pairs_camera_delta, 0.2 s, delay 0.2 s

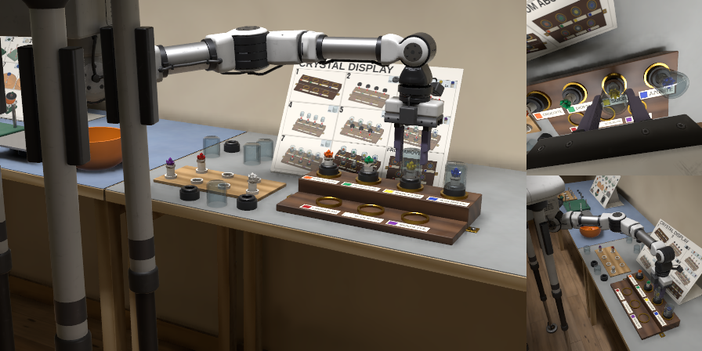R 310 -39 1625, 0 96 29, 87 14 -47, 43. Base. Camera 1355, 0 -96 -29

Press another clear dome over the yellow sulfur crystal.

position x=+0 y=+22 z=+7 grip=-9 | base forward=+0 left=+0 turn_left=+0.0
